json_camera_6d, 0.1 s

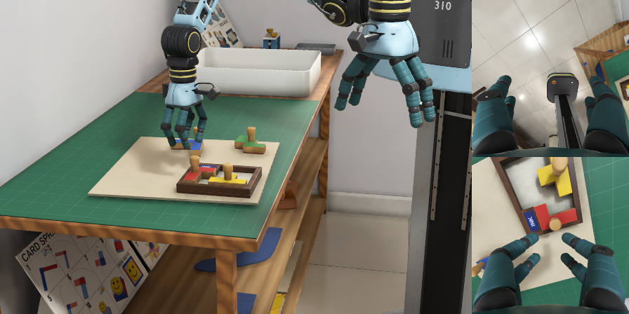R -113 -42 1618, 2 95 32, -50 29 -82, 33, tips 19 -25 131, 19 25 130, -19 25 131, -19 -25 131. L 222 -74 1078, 2 94 35, -72 -23 65, 112, tips 19 66 131, 19 -66 131, -19 -66 131, -19 66 131. Base. Camera 624, -1 -94 -34
{"right": {"position": [-0.113, -0.042, 1.618], "rotation": [0.868, 0.145, -0.475, -0.496, 0.289, -0.819], "gripper": 0.033, "thumb": [0.019, -0.025, 0.131], "index": [0.019, 0.025, 0.130], "middle": [-0.019, 0.025, 0.131], "ring": [-0.019, -0.025, 0.131]}, "left": {"position": [0.222, -0.074, 1.078], "rotation": [-0.694, 0.260, -0.672, -0.720, -0.229, 0.655], "gripper": 0.112, "thumb": [0.019, 0.066, 0.131], "index": [0.019, -0.066, 0.131], "middle": [-0.019, -0.066, 0.131], "ring": [-0.019, 0.066, 0.131]}, "base": [0.000, 0.000, 0.000]}

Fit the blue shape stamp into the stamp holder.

{"right": {"position": [-0.114, -0.065, 1.672], "rotation": [0.874, 0.147, -0.462, -0.485, 0.297, -0.822], "gripper": 0.033, "thumb": [0.019, -0.024, 0.131], "index": [0.019, 0.025, 0.130], "middle": [-0.019, 0.025, 0.131], "ring": [-0.019, -0.024, 0.131]}, "left": {"position": [0.222, -0.074, 1.078], "rotation": [-0.694, 0.258, -0.672, -0.720, -0.229, 0.655], "gripper": 0.112, "thumb": [0.019, 0.066, 0.131], "index": [0.019, -0.066, 0.131], "middle": [-0.019, -0.066, 0.131], "ring": [-0.019, 0.066, 0.131]}, "base": [0.000, 0.000, 0.000]}
